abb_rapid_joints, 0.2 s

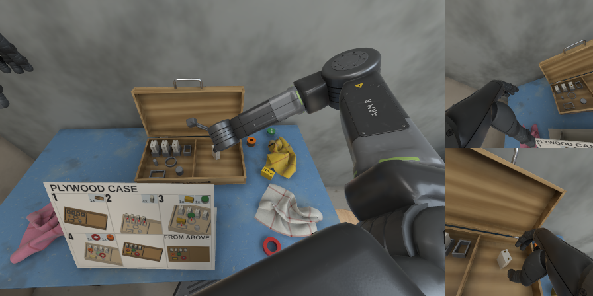R joints 95 37 -123 112 -141 76 -42, 495 -188 131, 19 13 -97, 75 -66 6, 50, tips 15 14 124, 24 79 125, 7 79 126, -10 40 66, -21 39 60. L joints 100 42 -55 105 74 -110 54, 456 196 496, 0 0 -100, -100 0 0, 96, tips 15 12 123, 21 -106 124, 4 -106 125, -13 -107 122, -28 -104 102. Torso joints 348. Base. Head -22 50. Camera 68 -29 655, 59 -24 -77, -37 -93 0
T_ROB_R: MoveAbsJ [95.5,36.7,-122.8,111.8,-140.5,76.2,-42.1], vmax, fine, tool0;
T_ROB_R: g_MoveTo 50.2;
T_ROB_R: Set_thumb [15.2,13.9,124.5];
T_ROB_R: Set_index [23.9,79.1,125.4];
T_ROB_R: Set_middle [6.5,79.1,125.8];
T_ROB_R: Set_ring [-10.3,40.1,65.9];
T_ROB_R: Set_little [-21.1,39.2,59.5];
T_ROB_L: MoveAbsJ [100.1,42.0,-54.6,104.9,73.9,-110.0,53.9], vmax, fine, tool0;
T_ROB_L: g_MoveTo 96.0;
T_ROB_L: Set_thumb [15.1,12.0,123.1];
T_ROB_L: Set_index [21.1,-105.7,124.2];
T_ROB_L: Set_middle [4.0,-106.2,125.3];
T_ROB_L: Set_ring [-12.5,-106.9,121.5];
T_ROB_L: Set_little [-28.1,-104.4,102.2];
Set_torso [348.0];
Set_base [0.0,0.0,0.0];
Set_head [-22.0,50.0];

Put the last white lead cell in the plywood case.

T_ROB_R: MoveAbsJ [100.4,36.5,-125.6,111.6,-137.4,71.0,-51.1], vmax, fine, tool0;
T_ROB_R: g_MoveTo 49.9;
T_ROB_R: Set_thumb [15.3,14.0,124.5];
T_ROB_R: Set_index [23.8,78.6,125.3];
T_ROB_R: Set_middle [6.5,78.8,125.8];
T_ROB_R: Set_ring [-10.4,40.1,65.8];
T_ROB_R: Set_little [-20.8,39.3,59.7];
T_ROB_L: MoveAbsJ [101.6,41.4,-54.2,103.7,74.4,-110.9,53.5], vmax, fine, tool0;
Set_torso [336.9];
